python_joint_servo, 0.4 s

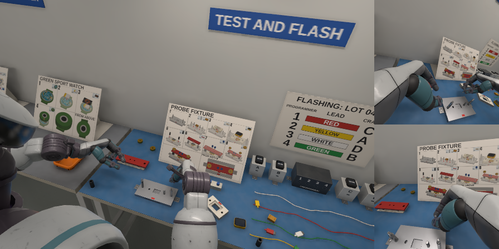R joints 34 20 -15 122 36 -75 38, 628 -49 71, -3 58 -82, 100 6 0, 0, tips 21 47 153, 24 71 155, 9 55 83. L joints 16 66 -15 137 38 -33 86, 535 170 129, 13 -78 -61, -99 -17 0, 8, tips 21 -38 154, 23 -78 155, 9 -54 93. Torso joints 460. Camera 50 -398 858, 72 37 -59, 49 -87 4
right.servo_j([0.601, 0.350, -0.262, 2.138, 0.636, -1.315, 0.669])
right.gripper.move(0.000)
right.move_thumb(0.021, 0.047, 0.153)
right.move_index(0.024, 0.071, 0.155)
right.move_middle(0.009, 0.055, 0.083)
left.servo_j([0.285, 1.144, -0.267, 2.388, 0.663, -0.572, 1.502])
left.gripper.move(0.008)
left.move_thumb(0.021, -0.038, 0.154)
left.move_index(0.023, -0.078, 0.155)
left.move_middle(0.009, -0.054, 0.093)
torso.move(0.460)

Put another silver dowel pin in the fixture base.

right.servo_j([0.555, 0.306, -0.377, 2.216, 0.568, -1.334, 0.678])
right.move_thumb(0.022, 0.053, 0.152)
right.move_index(0.025, 0.066, 0.153)
right.move_middle(0.008, 0.054, 0.084)
left.servo_j([0.285, 1.143, -0.267, 2.388, 0.662, -0.573, 1.502])
left.gripper.move(0.007)
left.move_thumb(0.021, -0.038, 0.153)
left.move_middle(0.009, -0.054, 0.092)
